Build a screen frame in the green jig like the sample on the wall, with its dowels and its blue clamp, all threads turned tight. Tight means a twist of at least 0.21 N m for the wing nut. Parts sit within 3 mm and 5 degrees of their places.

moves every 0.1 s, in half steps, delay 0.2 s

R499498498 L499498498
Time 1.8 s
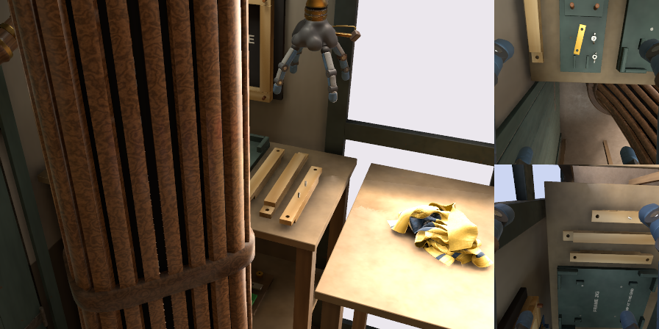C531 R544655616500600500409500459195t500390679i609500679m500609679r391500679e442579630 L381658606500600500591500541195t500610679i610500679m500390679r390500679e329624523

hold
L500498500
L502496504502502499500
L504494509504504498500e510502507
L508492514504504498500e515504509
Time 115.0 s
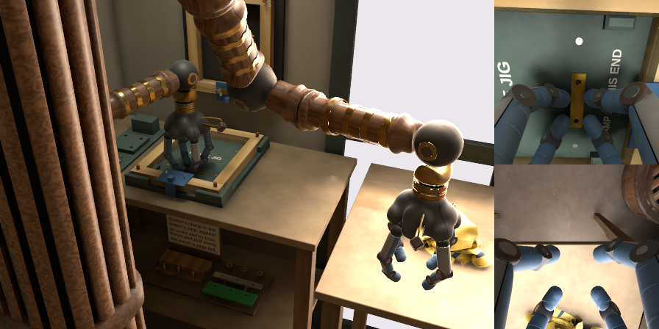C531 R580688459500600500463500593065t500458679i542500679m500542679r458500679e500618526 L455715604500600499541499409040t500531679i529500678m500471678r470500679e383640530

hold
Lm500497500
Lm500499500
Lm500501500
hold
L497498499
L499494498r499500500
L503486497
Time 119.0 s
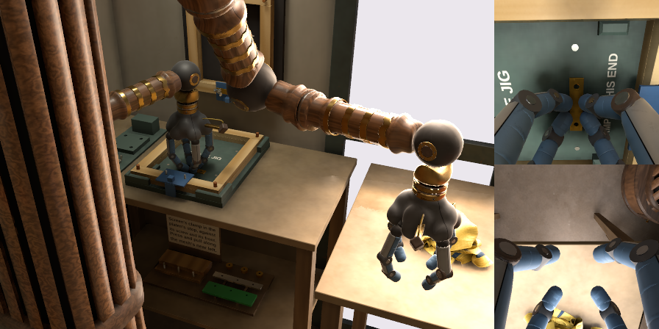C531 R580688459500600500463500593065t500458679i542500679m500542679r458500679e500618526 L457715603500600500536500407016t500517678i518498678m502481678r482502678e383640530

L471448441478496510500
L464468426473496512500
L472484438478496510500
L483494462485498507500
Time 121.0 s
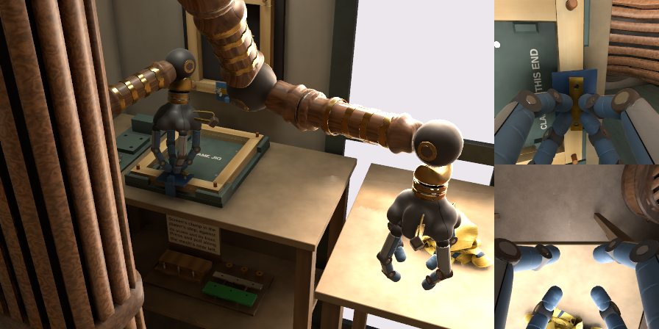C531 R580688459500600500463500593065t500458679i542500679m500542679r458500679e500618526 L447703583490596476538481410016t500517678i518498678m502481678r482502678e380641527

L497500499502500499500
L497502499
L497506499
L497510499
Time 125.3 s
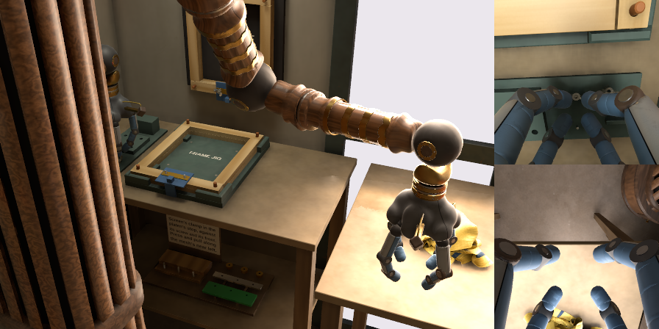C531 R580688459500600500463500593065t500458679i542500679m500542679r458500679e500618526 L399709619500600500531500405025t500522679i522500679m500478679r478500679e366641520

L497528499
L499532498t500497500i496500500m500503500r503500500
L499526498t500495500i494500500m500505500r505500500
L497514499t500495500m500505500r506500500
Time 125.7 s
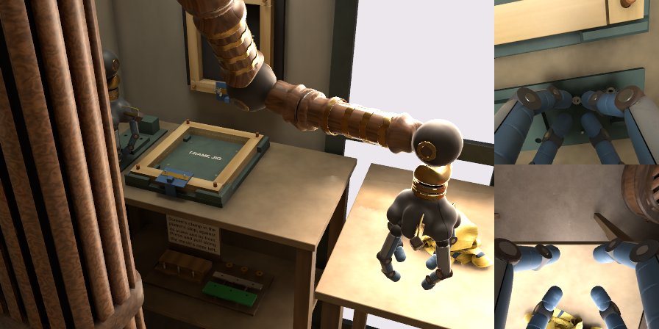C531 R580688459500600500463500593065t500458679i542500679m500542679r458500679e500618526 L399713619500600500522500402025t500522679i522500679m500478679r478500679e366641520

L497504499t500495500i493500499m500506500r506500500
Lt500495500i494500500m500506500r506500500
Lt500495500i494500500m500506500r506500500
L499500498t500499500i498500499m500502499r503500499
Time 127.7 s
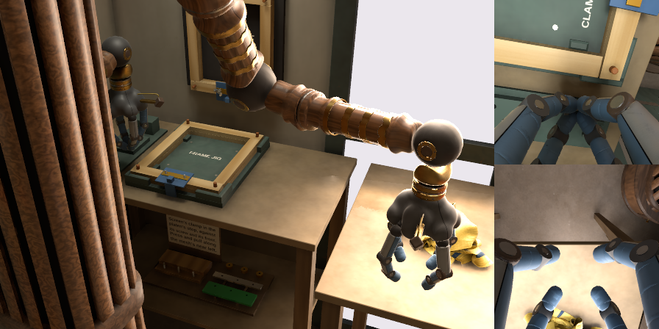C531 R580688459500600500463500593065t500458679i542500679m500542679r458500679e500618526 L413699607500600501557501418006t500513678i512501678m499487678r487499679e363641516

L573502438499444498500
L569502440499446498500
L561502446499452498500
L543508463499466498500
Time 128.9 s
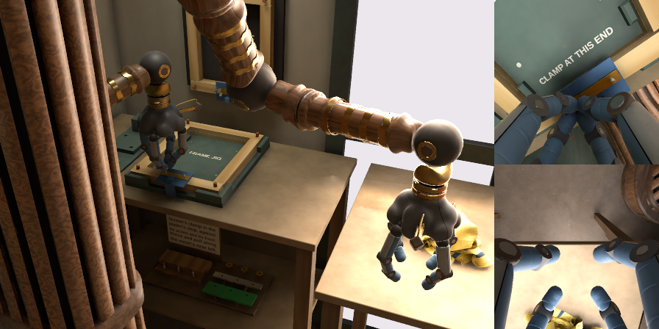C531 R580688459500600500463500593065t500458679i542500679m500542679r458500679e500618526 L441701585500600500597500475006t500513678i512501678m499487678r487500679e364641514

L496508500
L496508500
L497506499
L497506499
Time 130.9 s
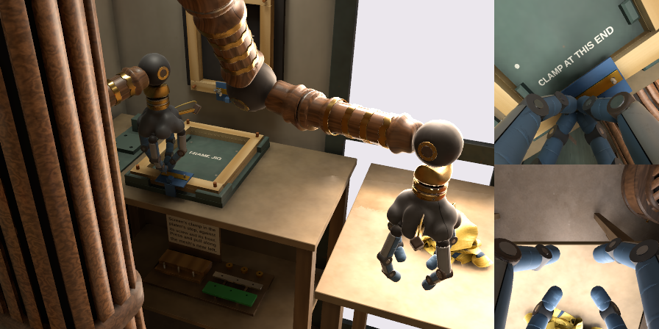C531 R580688459500600500463500593065t500458679i542500679m500542679r458500679e500618526 L440703585501600500597499474006t500513678i512500678m500487678r487500678e364641514

L502504499
L499504498
L496506500
Lt500493496r510506494
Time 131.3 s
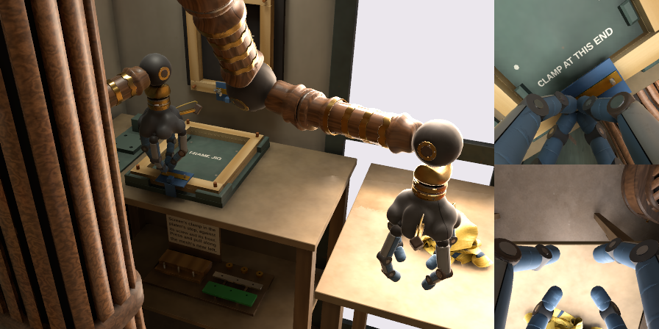C531 R580688459500600500463500593065t500458679i542500679m500542679r458500679e500618526 L441703585501600500597499474006t500513678i512500678m500487678r487500678e364641514

hold
hold
L499504498
L503502497
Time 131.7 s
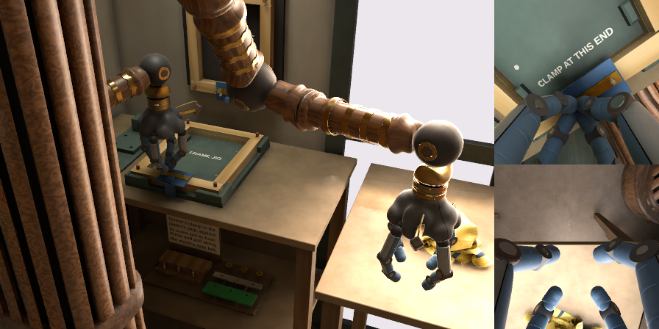C531 R580688459500600500463500593065t500458679i542500679m500542679r458500679e500618526 L441703585501600500597499474006t500513678i512501678m500487678r487500678e364641514

L502502499
L500502504
L495502504500500500500
L493502503
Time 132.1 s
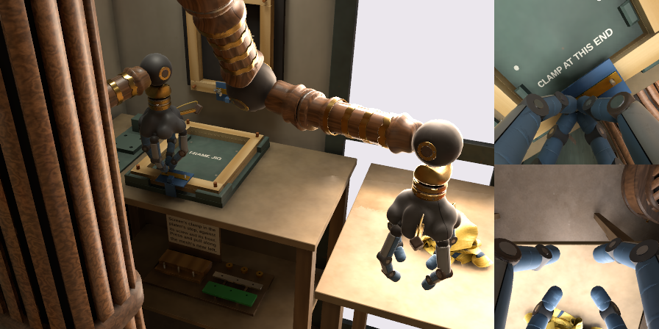C531 R580688459500600500463500593065t500458679i542500679m500542679r458500679e500618526 L441703585501600500597499474006t500513678i512500678m500487678r487500678e364641515

L489502501
L489502496
L492502493
L495502489
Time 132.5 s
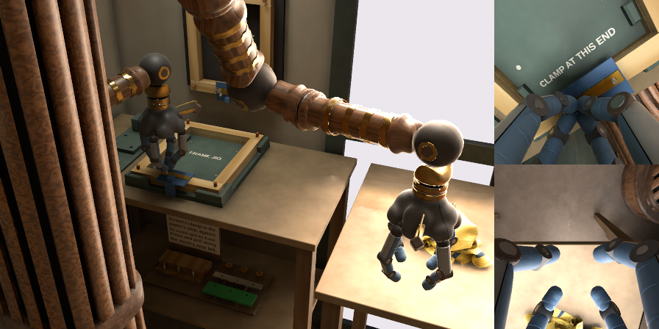C531 R580688459500600500463500593065t500458679i542500679m500542679r458500679e500618526 L440703586501600500597499474006t500513678i512501678m500487678r487501678e364641514

L499502489
L503502492
L505502498
L505500502
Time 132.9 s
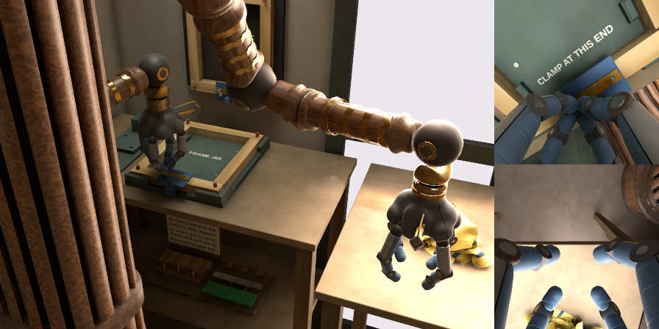C531 R580688459500600500463500593065t500458679i542500679m500542679r458500679e500618526 L440703584501600500597499474006t500513678i512501678m500487678r487501678e363640514

L500502504
L495502502
hold
hold
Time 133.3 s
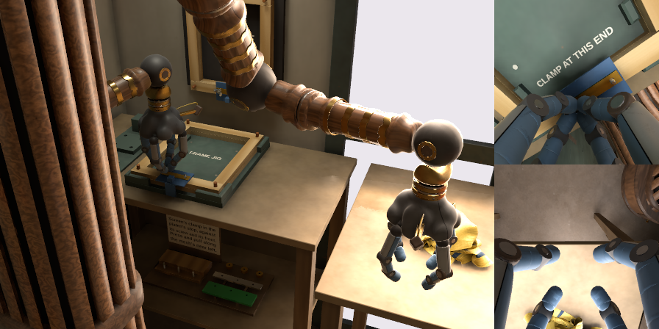C531 R580688459500600500463500593065t500458679i542500679m500542679r458500679e500618526 L441704585500600500597500474006t500513678i512501678m500487678r487500678e364641514

hold
L498502501500516500500t500496498i495498497m502505497r505503497
L498506501500536500500t500501500i499500500m500501500r501500500
L498504501500562500500i501500500m500499500r499500500
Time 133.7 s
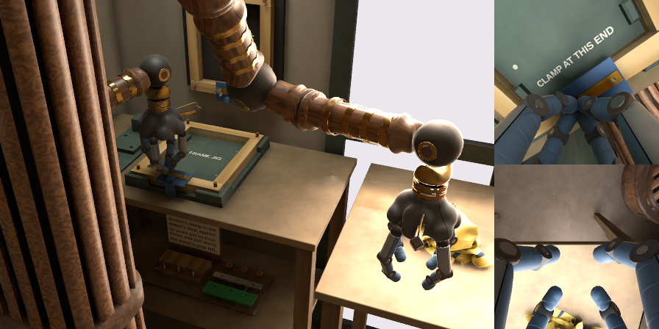C531 R580688459500600500463500593065t500458679i542500679m500542679r458500679e500618526 L441704585500600500595499469007t500513678i512501678m499487678r487501678e364641514

L497504499500586500500t500502500i502500500m501498500r499500500
L497504499500598500500t500502500i503500500m502498500r498500500
L497502499500598500500m502498500
L497502499500598500500i503500501m502498500r498500500
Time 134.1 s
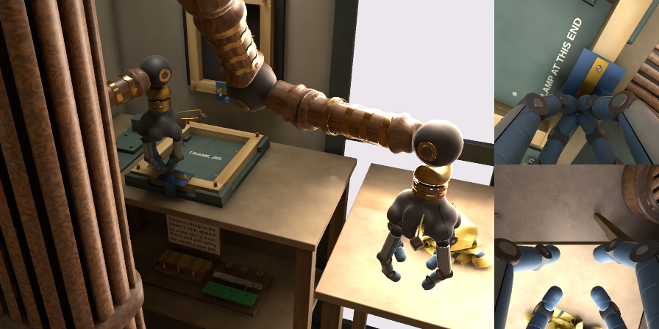C531 R580688459500600500463500593065t500458679i542500679m500542679r458500679e500618526 L441704585500600500569500428010t500515678i513501678m498485679r485500679e364641515

L497502499500598500500i501500500r499500499
L497500499502598499500t500500499m503499500
L496500500502598499500e492500510
L497500499500598500500
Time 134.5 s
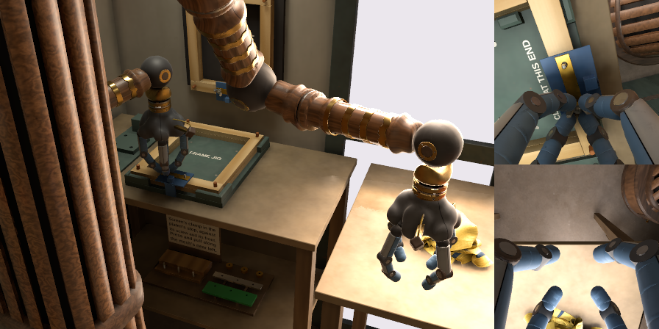C531 R580688459500600500463500593065t500458679i542500679m500542679r458500679e500618526 L441705585500600500501500400014t500517679i515501678m498483678r484500678e363641516

L497500499500598500500
L496500500500596500500
L496498500503596501500
L497498499503598501500t500499500
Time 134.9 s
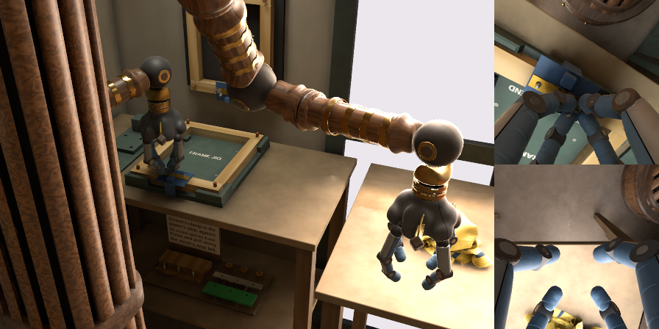C531 R580688459500600500463500593065t500458679i542500679m500542679r458500679e500618526 L441705585500600500433500426015t500517678i515501678m500483679r483500678e361641517

L498500501500598500500m500501499
L498500501500598500500
L498498501500596500500m499501499
L497500499500596500500t500499500e492498512
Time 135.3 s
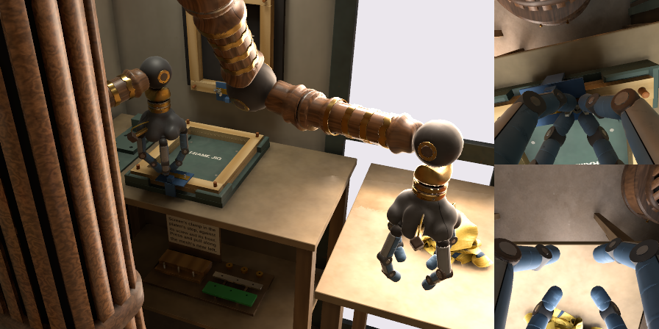C531 R580688459500600500463500593065t500458679i542500679m500542679r458500679e500618526 L441705585500600500400500491015t500517678i515501678m501483679r483500678e360640518

L497500499502598499500
L499500498502598499500m500502500
L498498501500598500500
L498496501500588500500
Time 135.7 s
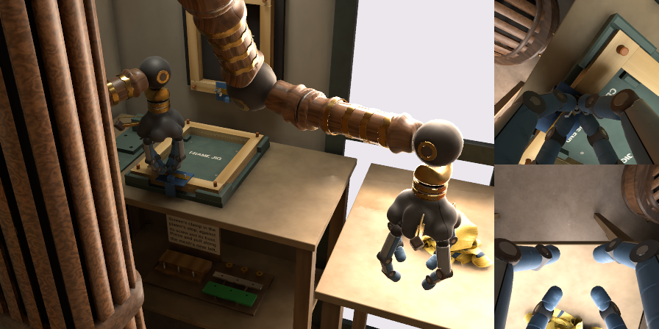C531 R580688459500600500463500593065t500458679i542500679m500542679r458500679e500618526 L440705585501600501421500561014t500516678i515501678m499483678r483500678e358640520

L499476498502540499500
L499458498502484499500m501502499
L499468498500440500500m501502499
L497490499498416501500i501499500m500499500
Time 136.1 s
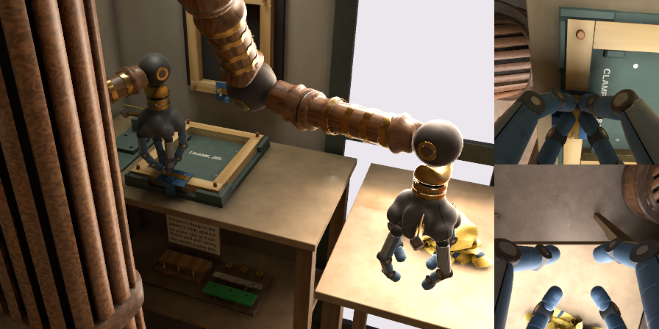C531 R580688460500600500463500593065t500458679i542500679m500542679r458500679e500618526 L441701585501600501455500589013t500517678i515501678m499484679r483500678e357640521

L497498499498406501500t500501501i502499501r499500501
L497500499500404500500m500498501
L497500499500406500500
L497500499499406498500i501500500
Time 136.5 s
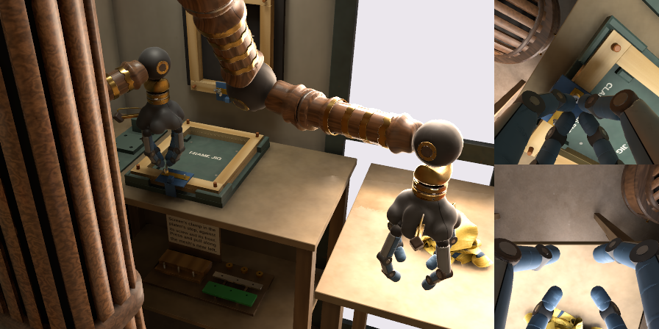C531 R580688459500600500463500593065t500458679i542500679m500542679r458500679e500618526 L441699585500600501410500545013t500517679i516500678m500484678r483500678e359640520

L497498499499406498500
L497498499500406500500
L499500498500406500500
L499500498498404501500
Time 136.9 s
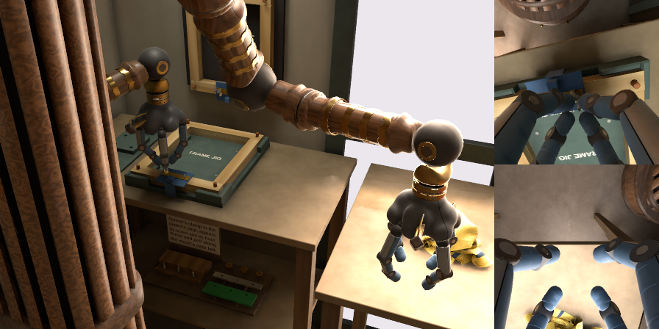C531 R580688459500600500463500593065t500458679i542500679m500542679r458500679e500618526 L440699585501600501403501474015t500517679i517500679m500483679r482500679e360640518

L497500499497404499500e506502504
L498498501499406498500
L497498499500406500500
L497498499500406500500
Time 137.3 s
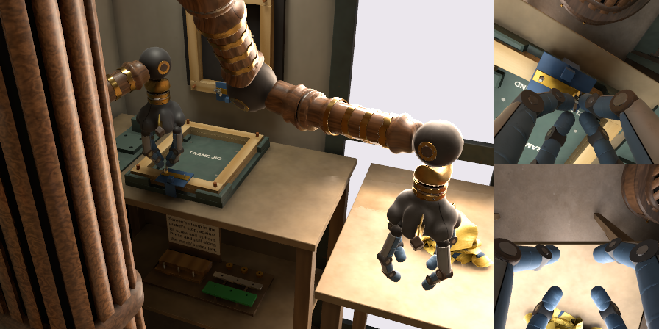C531 R580688459500600500463500593065t500458679i542500679m500542679r458500679e500618526 L441699585500600500453500412015t500517679i517500679m500483679r482500679e362641518

L497500499500406500500
L498500501500406500500
L498500501500406500500
L497498499500404500500
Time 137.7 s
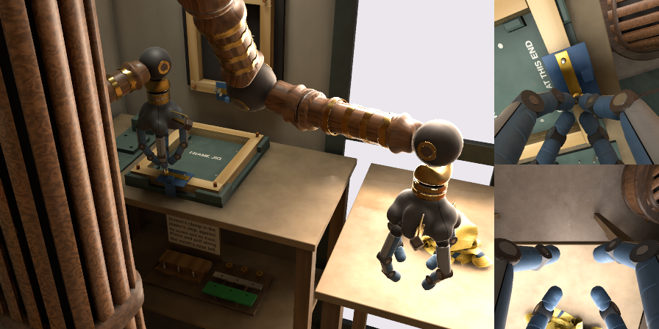C531 R580688459500600500463500593065t500458679i542500679m500542679r458500679e500618526 L440699585500600500514500401015t500517679i517500679m500483679r482500679e363641517

L499498498501404497500
L497498499501406497500
L497500499500406500500
L497500499500406500500
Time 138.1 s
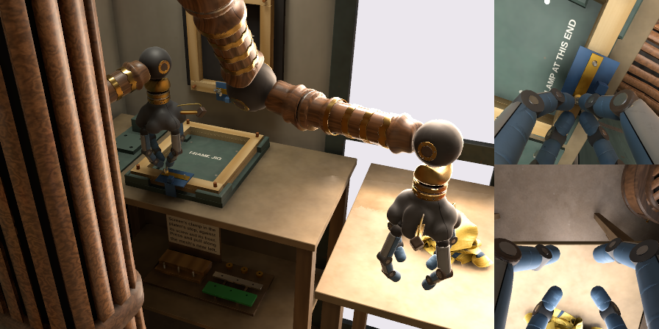C531 R580688459500600500463500593065t500458679i542500679m500542679r458500679e500618526 L441699585500600500577500436015t500517679i517500679m500483679r482500679e364641515

L497498499500406500500
L497498499499406498500
L497500499499406498500
L497516499500446500500
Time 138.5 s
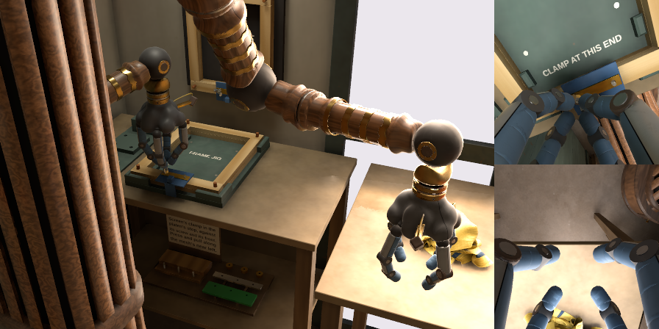C531 R580688459500600500463500593065t500458679i542500679m500542679r458500679e500618526 L440699585500600500600500503015t500517679i517500679m500483679r482500679e365641514

L499538498500502500500
L497534499500548500500e493500508
L497514499500578500500r500499500
L497502499502592499500
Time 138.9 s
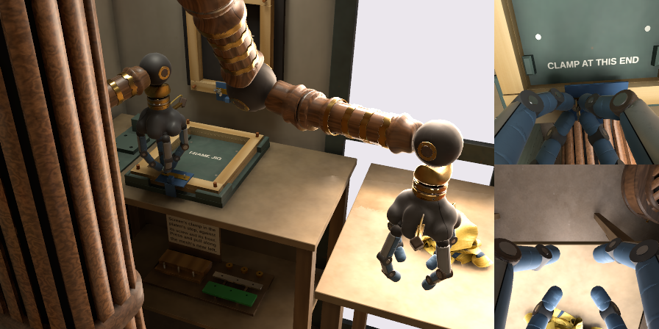C531 R580688459500600500463500593065t500458679i542500679m500542679r458500679e500618526 L441704585501600500596500526015t500517679i518499679m500483679r482501679e365641513

L497500499502596499500
L497500499500596500500r500497500
L497500499500594500500
L496500500500594500500r501496500
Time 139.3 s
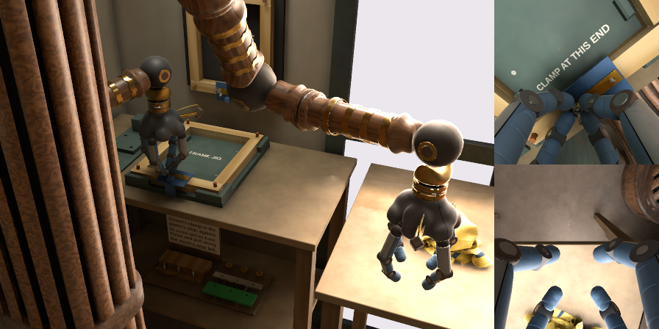C531 R580688459500600500463500593065t500458679i542500679m500542679r458500679e500618526 L441705585500600500591499458015t500517679i518500679m500483679r482502679e364641515

L496500500500596500500
L496500500500596500500
L497500499502594499500r500495500
L498498501502594499500
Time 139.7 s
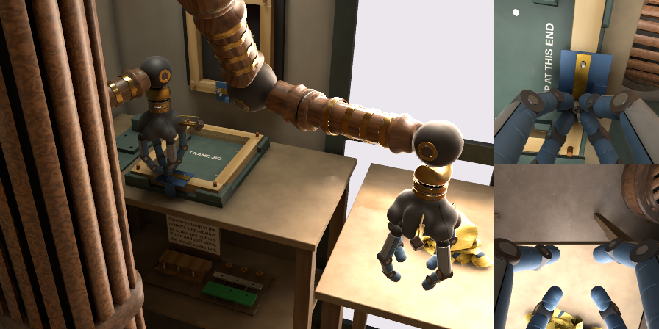C531 R580688459500600500463500593065t500458679i542500679m500542679r458500679e500618526 L441705585500600499540499408015t500517679i518500679m500483679r483501679e363641516

L498498501500596500500
L498500501500594500500
L499500498500594500500r500497499e494500511
L497498499500596500500
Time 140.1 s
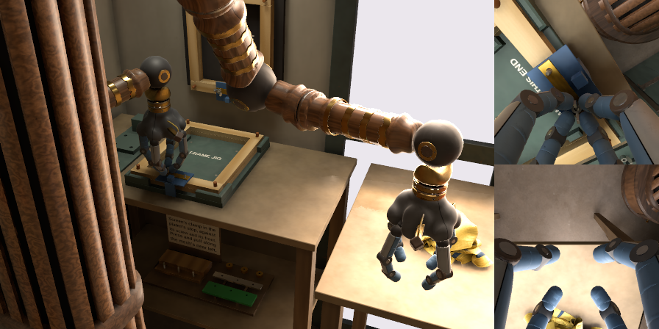C531 R580688459500600500463500593065t500458679i542500679m500542679r458500679e500618526 L440705585500600500461500408015t500517679i518500679m500483679r482500679e362641517

L498498501502596499500i499500500
L498500501502594499500
L499500498501594502500
L499498498501594502500i498501499
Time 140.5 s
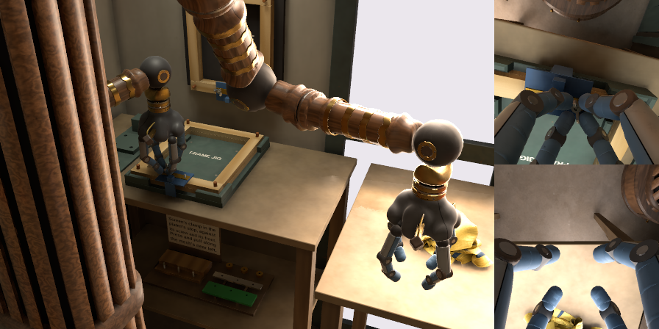C531 R580688459500600500463500593065t500458679i542500679m500542679r458500679e500618526 L440705585500600500414501450015t500517679i518500679m500483679r482499679e360641518

L499498498500594500500
L497500499500596500500r501499500
L497500499502596499500
L497498499502594499500e490498511
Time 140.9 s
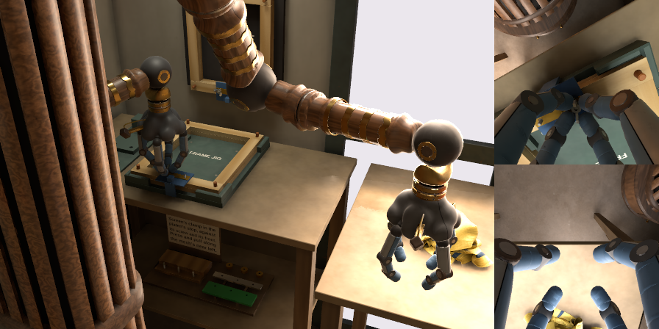C531 R580688459500600500463500593065t500458679i542500679m500542679r458500679e500618526 L440705585500600500402500519015t500517679i518500679m500483679r482499679e360640519

L497498499500594500500
L498500501500594500500r501500500
L498488501500570500500i498502499
L497466499500516500500
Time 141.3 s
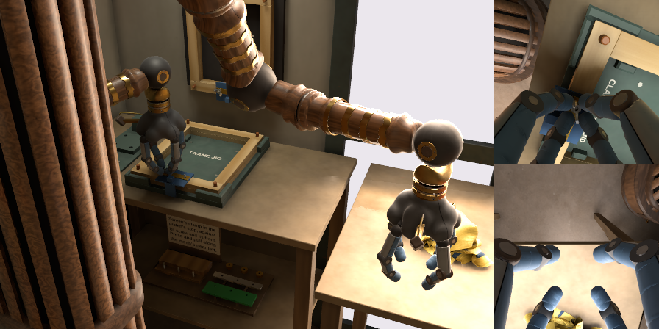C531 R580688459500600500463500593065t500458679i542500679m500542679r458500679e500618526 L440705585500600500440500580015t500517679i518499679m500483679r482499679e358640521

L499460498502482499500
L499478498i499502499r501501500
L497494499i501500500r500501500
Li501499501
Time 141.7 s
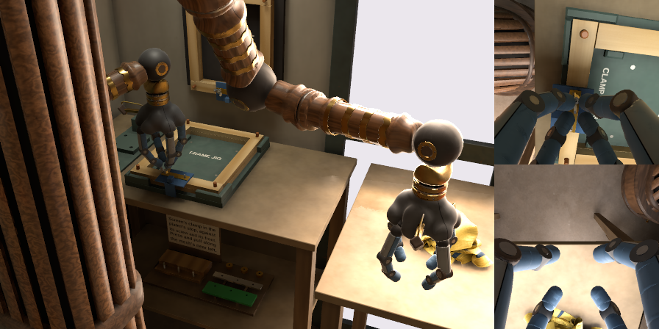C531 R580688459500600500463500593065t500458679i542500679m500542679r458500679e500618526 L441699585501600501450500587015t500517679i517501678m500483679r482499679e358640521

hold
L497500499500480500500
L497500499500442500500
L497498499499416498500
L499498498499408498500
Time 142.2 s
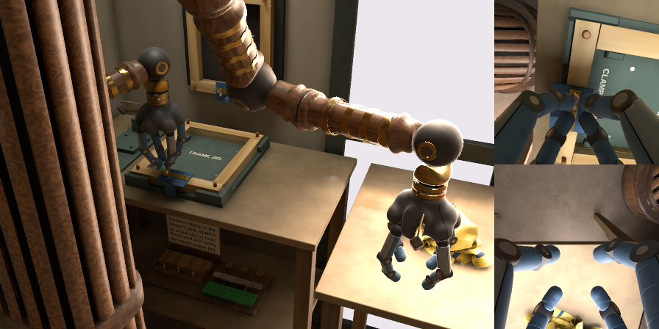C531 R580688459500600500463500593065t500458679i542500679m500542679r458500679e500618526 L440699585501600501439500580015t500517679i518500679m500483679r483500679e358640521

L499500498498406501500
L497500499498404501500
L497500499500404500500
L497498499500406500500
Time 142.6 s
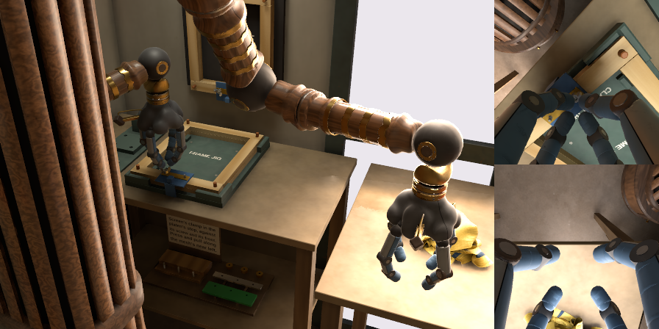C531 R580688459500600500463500593065t500458679i542500679m500542679r458500679e500618526 L441699585500600501405500530015t500517679i518500679m500483679r483500679e360640520

L497498499499406498500
L497500499499406498500
L497500499500406500500e505500502
L498498501500406500500
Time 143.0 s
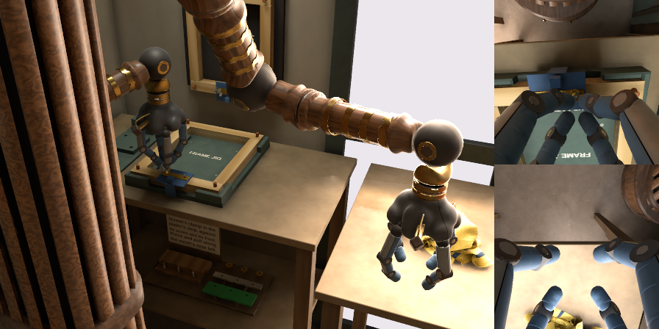C531 R580688459500600500463500593065t500458679i542500679m500542679r458500679e500618526 L440699585500600501409500459015t500517679i518500679m500483679r483500679e361640518

L499498498499406498500
L497500499499404498500
L497500499500404500500
L497498499500406500500
